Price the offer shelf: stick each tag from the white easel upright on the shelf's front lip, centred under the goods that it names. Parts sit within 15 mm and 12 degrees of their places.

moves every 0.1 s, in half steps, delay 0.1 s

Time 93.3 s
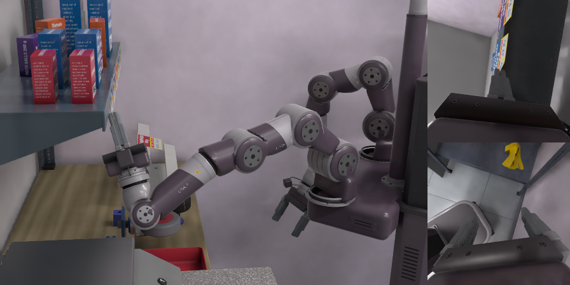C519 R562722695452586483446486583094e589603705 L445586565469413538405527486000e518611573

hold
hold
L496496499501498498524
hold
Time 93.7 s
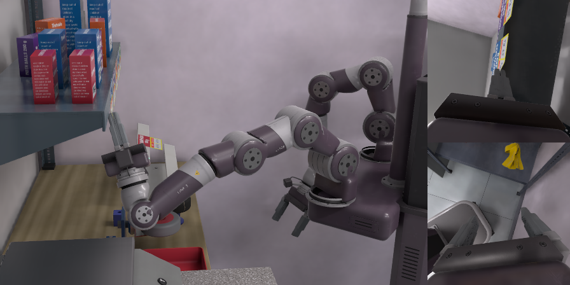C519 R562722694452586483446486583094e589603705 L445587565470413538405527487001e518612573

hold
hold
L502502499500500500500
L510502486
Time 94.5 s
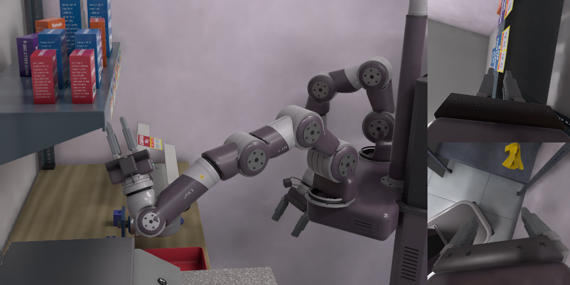C519 R562722694452586483446486583094e589603705 L448589559465414538406532487024e520612571

L546504521504500468500
L545508539505500466500
L541514555507498467520
L536520568507498467500
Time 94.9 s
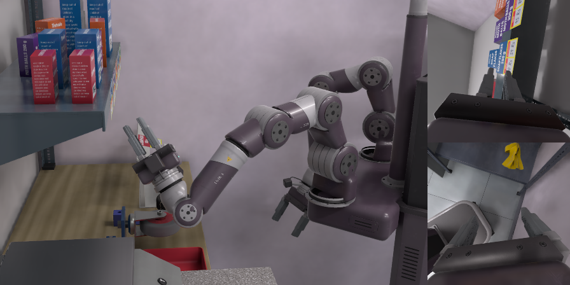C519 R562722694452586483446486583094e589603705 L458592566442425532419557489038e536593577

L532524579507496467500
L530526589507494467500
L526528596508494469500
L522532601508494471500
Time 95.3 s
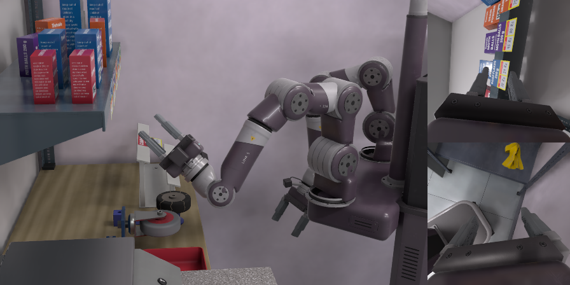C519 R562722695452586483446486583094e589603705 L464597582426438525434574489044e545583587

L520532603507492473500
L516532602507492475500
L514532601507492475500
L514534601506492477500
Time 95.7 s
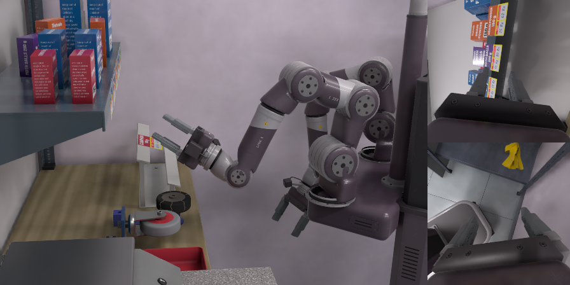C519 R562722695452586483446486583094e589603705 L468605604413453516451587491044e554576601

L512536601506492477500
L510536600506492477500
L513536599506492479500
L513538597506492479500
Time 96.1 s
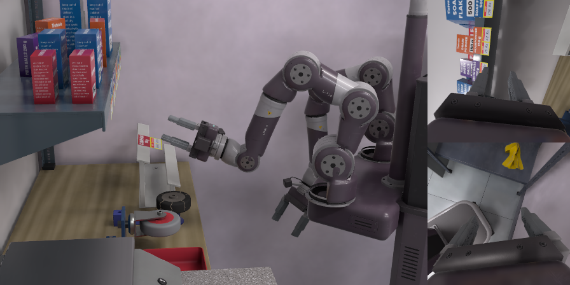C519 R562722695452586483446486583094e589603705 L470614629405470506470595493044e556571615

L511542598508492479500
L509544598508494479500
L507548595505494481500
L507552591505494481500
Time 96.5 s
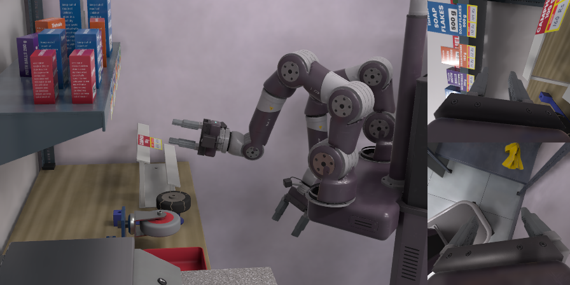C519 R562722695452586483446486583094e589603705 L472624650401485499485599496044e555574628

L505554588505494481500
L502558583504496485500
L499560574504498486500
L497550551503500490500
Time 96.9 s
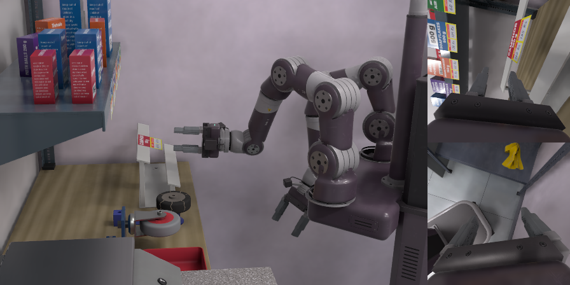C519 R562722695452586483446486583094e589603705 L472636667400496495496600499044e553579639

L496534530502500494500
L499516512
hold
hold
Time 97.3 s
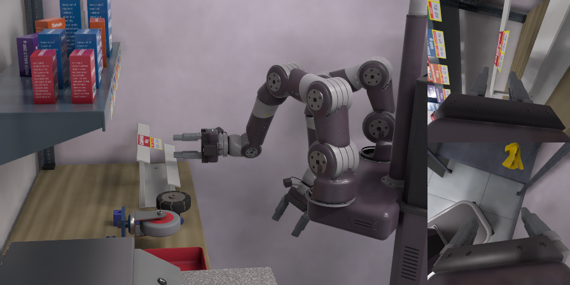C519 R562722695452586483446486583094e589603705 L472642673400500494500600500044e551585646

hold
hold
L501498496
L499496496
hold
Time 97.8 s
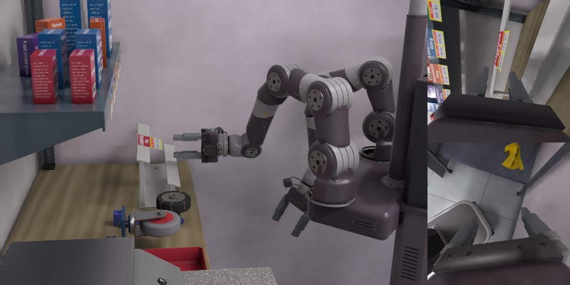C519 R562722695452586483446486583094e589603705 L471642673400500494500600500044e551585646

hold
hold
L486500496500500500490
L471500494
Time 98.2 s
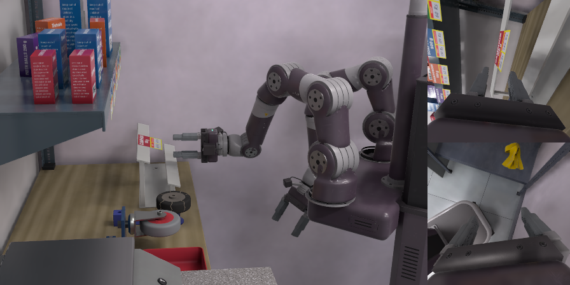C519 R562722695452586483446486583094e589603705 L471642672400500494500600500044e551584646

L460500493
L456500492
L460498493
L472498497
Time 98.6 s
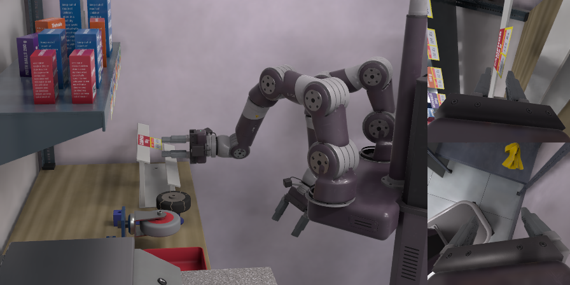C519 R562722695452586483446486583094e589603705 L460643671400500494500600500034e545587645

L486498498
hold
hold
L502498499500500500466
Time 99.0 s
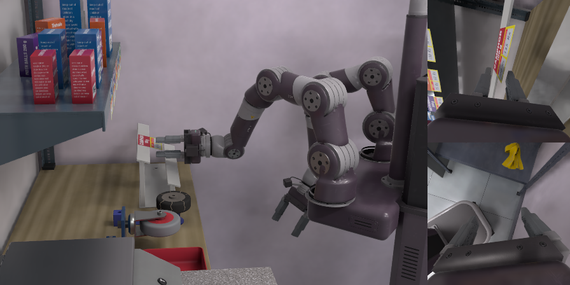C519 R562722695452586483446486583094e589603705 L458643671400500494500600500034e544587645

hold
L501498498
hold
hold
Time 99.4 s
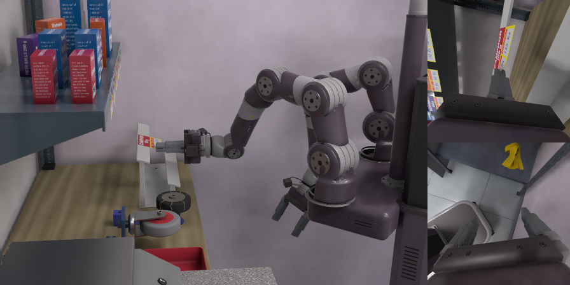C519 R562722695452586483446486583094e589603705 L458643671400500494500600500000e544587645

hold
hold
hold
L502500501
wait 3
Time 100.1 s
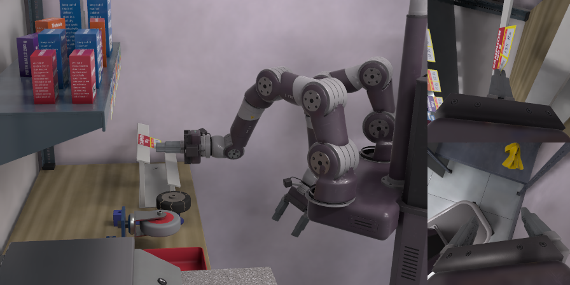C519 R562722695452586483446486583094e589603705 L458643671400500494500600500000e544587645

L505476497499500504500
L508454494500500506500
L512442470500500508500
L514440442499500512500
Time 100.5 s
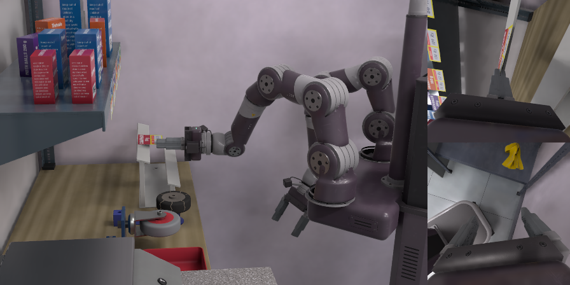C519 R562722695452586483446486583094e589603705 L459638671400498494498600500000e545585644

L512450416498500516500
L511466399498498516500
L510472393500498516500
L513472392499498518500e498488448
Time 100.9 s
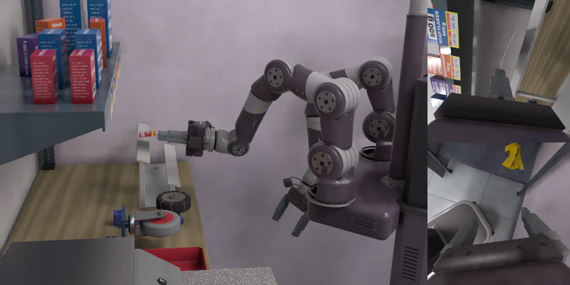C519 R562722695452586483446486583094e589603705 L462627651401486495486599498000e549577630

L513472392497498518500
L510472393497498518500
L510470393499500518500
L511470391499500518500
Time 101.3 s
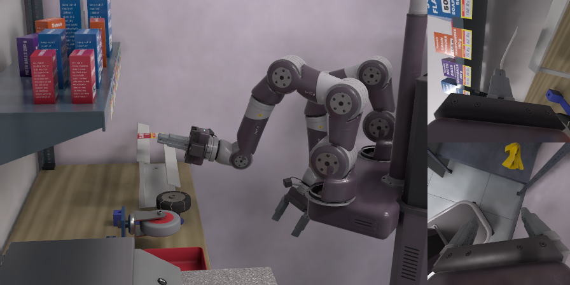C519 R562722695452586483446486583094e589603705 L464621628404473495474596497000e549576618

L511470391499498520500
L510470393499498520500
L508468394499498520500
L508468394498498522500
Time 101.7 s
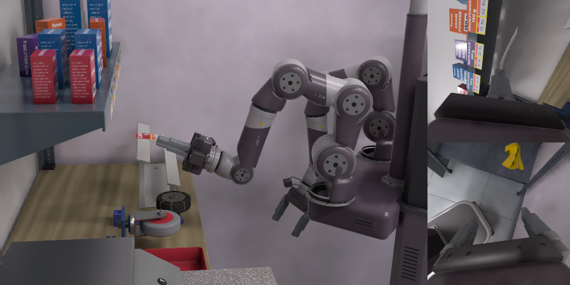C519 R562722695452586483446486583094e589603705 L466615604409460496460591496000e548577605

L508468394498498522500
L508468394496498522500
L505466396498498522500
L505464396498498524500
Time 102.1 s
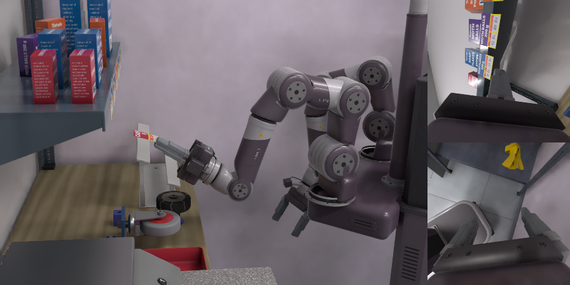C519 R562722695452586483446486583094e589603705 L467609584415447497447585494000e546579596

L503462397497496526500
L501462397498496529500
L498460400498498531500
L494458401497498532500
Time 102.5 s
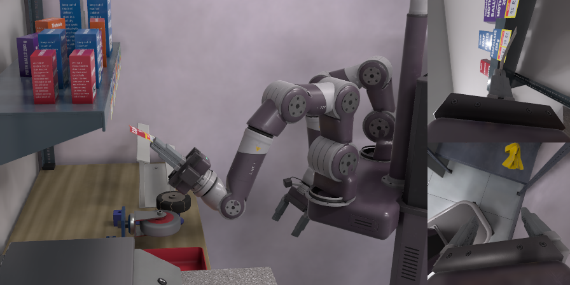C519 R562722694452586483446486583094e589603705 L467600558429429498430571491000e541587580

L490456408497496534500
L485456419497496534500
L477458434499496535500
L470462449499496535500
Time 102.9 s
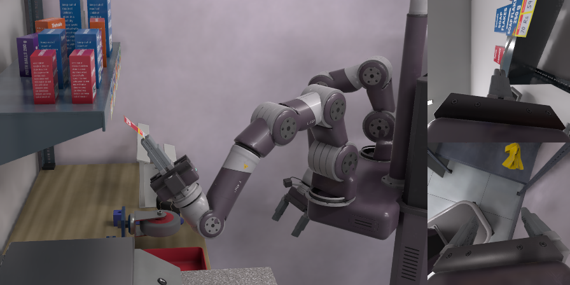C519 R562722694452586483446486583094e589603705 L465592540447415500416553489000e535596572

L459472466498498529500
L451482481500498523500
L453490489500498516500
L459496497501500511500
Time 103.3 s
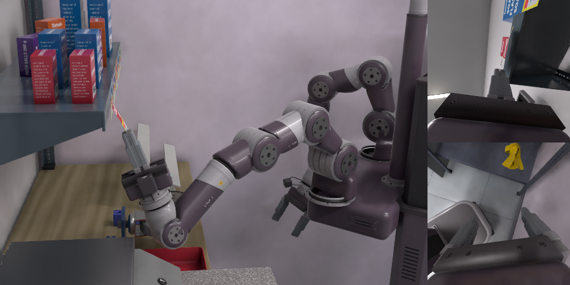C519 R562722694452586483446486583094e589603705 L456586531467406502406532486000e524609566

L477498502503500505500
hold
hold
L501496502
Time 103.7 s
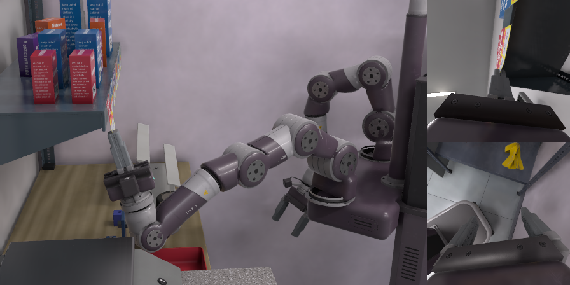C519 R562722694452586483446486583094e589603705 L451586531472404502405527486000e519616566

hold
hold
L501496502
hold
